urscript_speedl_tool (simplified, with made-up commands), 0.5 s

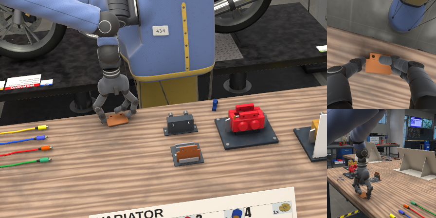R -232 1013 1357, -1 100 0, 95 1 32, 51, tips 0 -54 177, 15 3 158, -15 38 171. Camera 1034, -3 59 81, 100 6 0

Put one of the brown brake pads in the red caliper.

speedl(in_tool([0.000, 0.000, 0.001, 0.00, 0.00, 0.00]), a=5)
rq_move(201)
set_thumb([0.000, 0.000, -0.001])
set_index([0.000, -0.002, 0.001])
set_middle([0.000, -0.003, -0.009])
